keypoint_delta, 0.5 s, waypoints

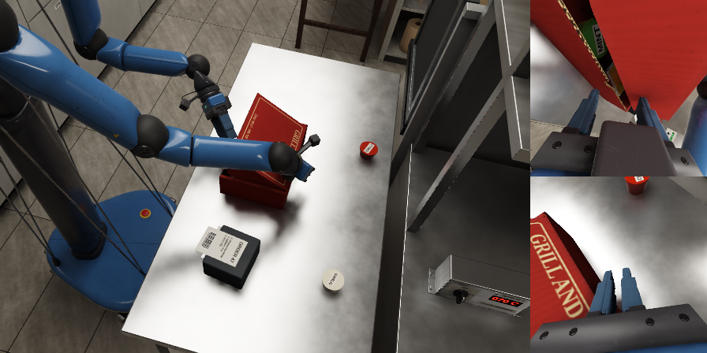R 178 998 759, 43 79 45, 73 -1 -69, 14. L -53 959 839, 44 57 -70, 30 -82 -48, 60. Base. Camera 1067, 5 81 59, 100 -6 0

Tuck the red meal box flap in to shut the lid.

R498503501496501503502501497 L499526500501505505502497501 B499500500
